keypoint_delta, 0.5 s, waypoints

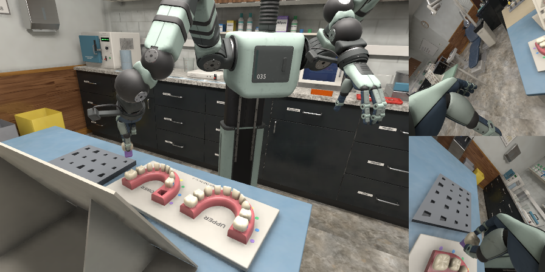R -206 278 584, -1 100 -1, -44 0 90, 11, tips 13 23 104, 13 56 105, 6 37 53, -9 35 47. L 354 165 541, 0 100 0, -20 0 98, 81, tips 13 10 103, 18 -89 104, 3 -89 105, -11 -90 102. Base. Camera 395, 1 39 92, 100 -2 0

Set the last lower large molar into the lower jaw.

R601513407504500515497500481t501514496i502488497m500500501r500500501 L501500500 B500500500
